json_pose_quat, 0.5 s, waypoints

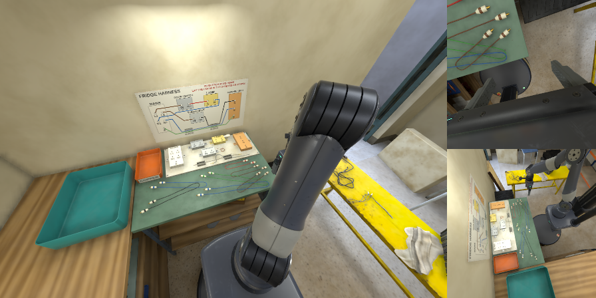R 344 -291 140, 0 0 -100, 0 -100 0, 110. Base. Head -18 46. Camera 17 129 727, 66 -22 -72, -31 -95 0
{"arm": {"position": [0.344, -0.291, 0.140], "rotation": [0.000, 1.000, 0.000, 0.000], "gripper": 0.110}, "base": [0.000, 0.000, 0.000], "head": [-0.313, 0.800]}

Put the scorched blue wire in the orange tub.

{"arm": {"position": [0.344, -0.292, 0.140]}, "base": [0.006, 0.014, -0.025]}
